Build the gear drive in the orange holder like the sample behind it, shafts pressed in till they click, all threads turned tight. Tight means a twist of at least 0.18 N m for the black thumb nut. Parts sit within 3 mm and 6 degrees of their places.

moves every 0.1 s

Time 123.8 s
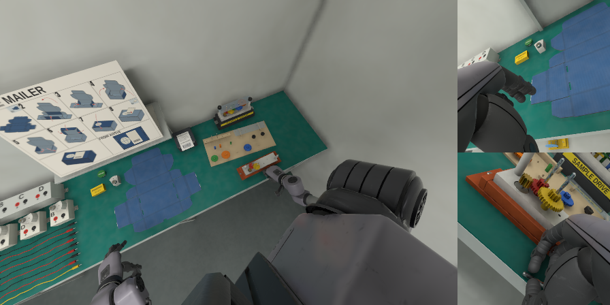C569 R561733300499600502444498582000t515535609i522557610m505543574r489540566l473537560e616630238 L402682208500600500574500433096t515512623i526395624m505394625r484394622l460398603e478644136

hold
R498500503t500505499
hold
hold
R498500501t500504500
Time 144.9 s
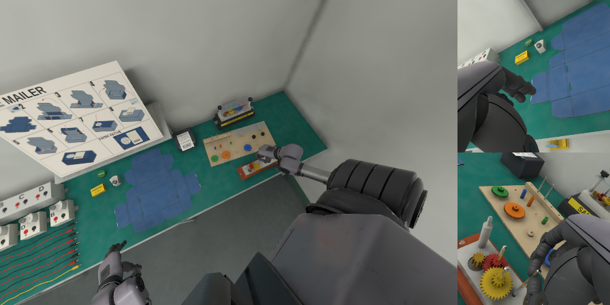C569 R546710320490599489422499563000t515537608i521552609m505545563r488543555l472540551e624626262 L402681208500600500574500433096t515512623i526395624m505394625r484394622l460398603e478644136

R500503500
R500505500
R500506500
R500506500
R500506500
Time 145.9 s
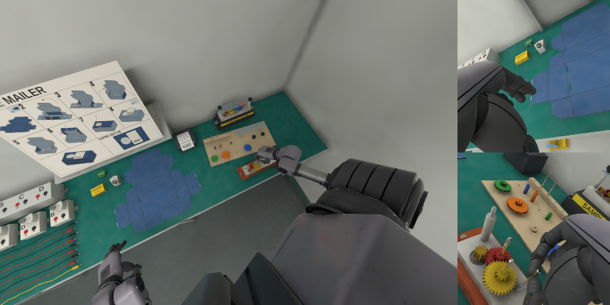C569 R546714320491599489422500562000t515538608i521552609m505545563r488543555l472540551e621629260 L402681208500600500574500433096t515512623i526395624m505394625r484394622l460398603e478644136

hold
R500500500
hold
Rt500501499i500499499
Rt500499500i500501500
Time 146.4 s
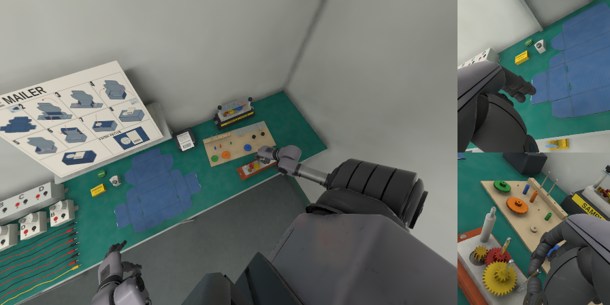C569 R546714320491599489422500563000t515537608i521553609m505545563r488543555l472540551e621629260 L402681208500600500574500433096t515512623i526395624m505394625r484394622l460398603e478644136

hold
Rt500499500i500501500
Rt500499500i500501500
Rt500497500i500503500
Rt501494500i501508500m500499503r500499503l500499502
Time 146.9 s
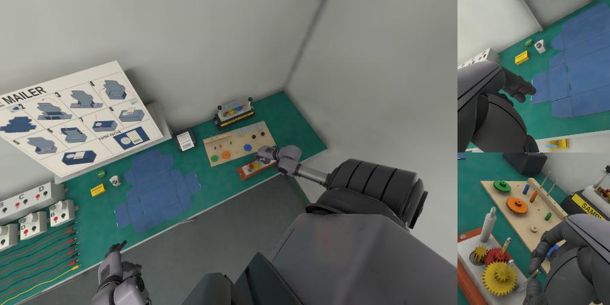C569 R546714320491599489422500563001t515535608i522556610m505545563r488543555l472540551e621629260 L402681208500600500574500433096t515512623i526395624m505394625r484394622l460398603e478644136

Rt501494500i501508500m500499507r500498506l500499504
Rm500498507r500498508l500499504
Rt500499501m500500506l500499505
Rm500500505r500499504l500499504
Rr500500503l500499503
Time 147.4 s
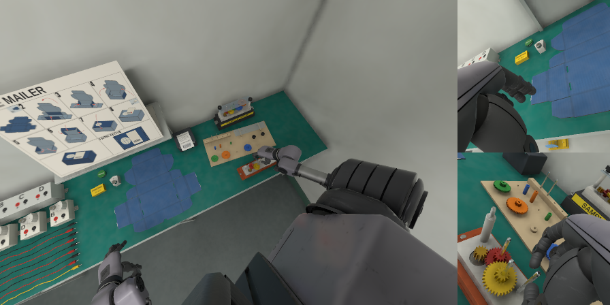C569 R546714320491599489422500563008t516530609i522563610m505544573r489540564l473538558e621629260 L402681208500600500574500433096t515512623i526395624m505394625r484394622l460398603e478644136

Rr500500502l500500502
Rl500500501
hold
hold
R500492500
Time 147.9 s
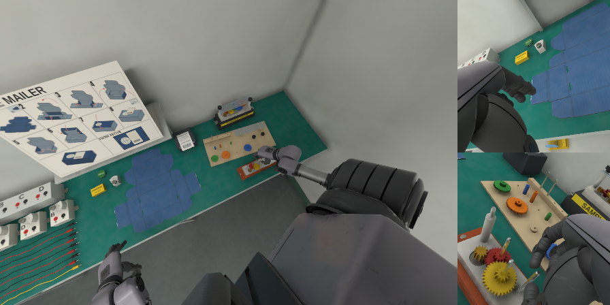C569 R546714320491599489422500563008t516530609i522563610m505544574r489540566l473538559e621629260 L402681208500600500574500433096t515512623i526395624m505394625r484394622l460398603e478644136

R500484500
R501479500
R502481499
R506488497
R509496495
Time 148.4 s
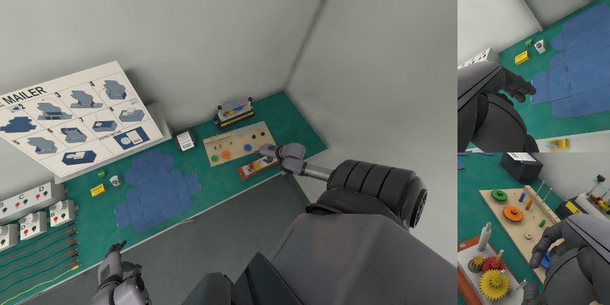C569 R548706319491599489422500563008t516530609i522563610m505544574r489540566l473538559e627622264 L402682208500600500574500433096t515512623i526395624m505394625r484394622l460398603e478644135

R510503495
R507506496
R504507498
R502507499
R500506500
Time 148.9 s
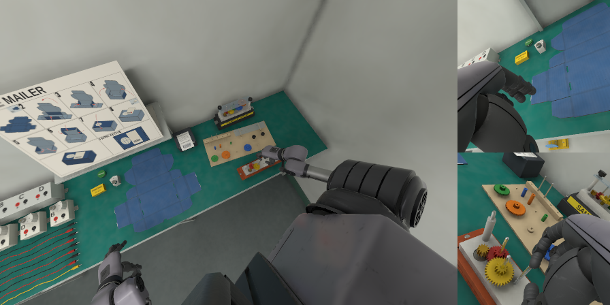C569 R551709318491599489422500563008t516530609i522563610m505544574r489540566l473538559e628621263 L402681208500600500574500433096t515512623i526395624m505394625r484394622l460398603e478644135

R500507500
R501508500
R502509499
hold
Ri500504505
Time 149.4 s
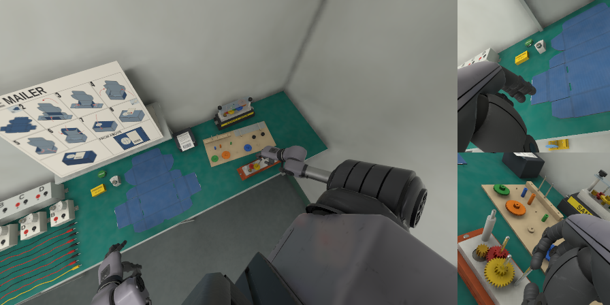C569 R550710318490599490422498563007t516530609i522560606m505544574r489540566l473538559e627622262 L402682208500600500574500433096t515512623i526395624m505394625r484394622l460398603e478644135

Ri500504506
Ri501505506
R504505498i501506507
R504498498
R502489499t500498500i501509507
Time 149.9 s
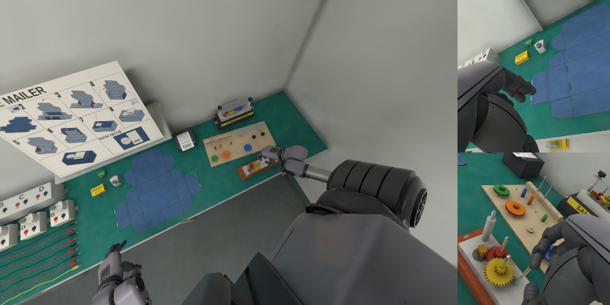C569 R551709318490599489422499563008t516530609i522563611m505544574r489540566l473538559e627621262 L402682208500600500574500433096t515512623i526395624m505394625r484394622l460398603e478644135

R495481505500503498500t500497500i501510505
R485476513502506499500i501504500
R473487523503511498500i500498497
R463501530503514497500i500495496
R456509533503516497500
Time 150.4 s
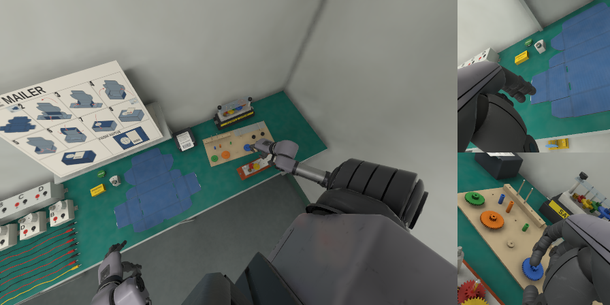C569 R539704328492600494433499574013t516527609i523566611m505544574r489540566l473538559e620629262 L402681208500600500574500433096t515512623i526395624m505394625r484394622l460398603e478644136

R456510534504517497500
R457511535504518497500
R457511535504517497500
R459511532504517497500
R464512529504517497500
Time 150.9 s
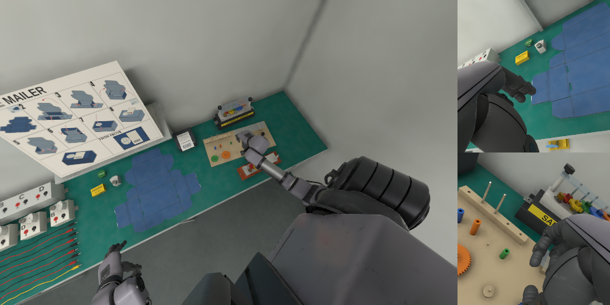C569 R520708344496600501456497590012t516527609i523565610m505544574r489540566l473538559e585650260 L402681208500600500574500433096t515512623i526395624m505394625r484394622l460398603e478644136

R465517527503512498500
R467522527502506499500
R475521521
R485517513
R493511506
